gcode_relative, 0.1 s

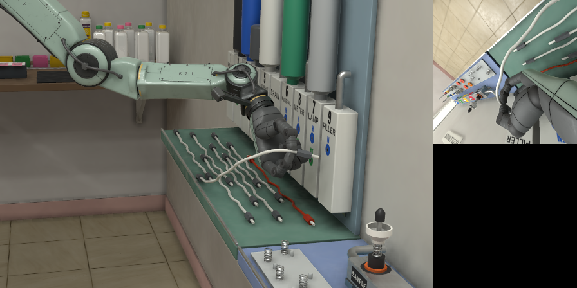R 701 -480 160, 24 -97 9, 3 -8 -100, 0, tips 24 41 129, 30 59 130, 8 54 76, -13 52 67. Camera 163 -1747 552, 27 93 -26, 96 -28 2

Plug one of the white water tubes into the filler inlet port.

G91 G1 X0.8 Y-0.3 Z-0.5
